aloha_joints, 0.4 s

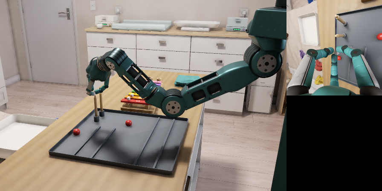R joints -42 54 81 -42 -77 -149, 629 339 951, 50 -1 -87, -87 3 -50, 11, tips 0 -10 150, 13 7 152, -14 8 152. Torso joints 491. Base. Camera -369 960 1366, 69 -63 -35, -67 -74 0
[-0.741, 0.948, 1.413, -0.730, -1.340, -2.609, 0.07, 0.000, -0.010, 0.150, 0.013, 0.007, 0.152, -0.014, 0.008, 0.152, 0.491, 0.000, 0.000, 0.000]

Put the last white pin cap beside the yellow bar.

[-0.603, 0.959, 1.417, -0.877, -1.442, -2.536, 0.00, 0.000, -0.009, 0.149, 0.005, 0.002, 0.148, -0.007, 0.004, 0.148, 0.491, 0.000, 0.000, 0.000]
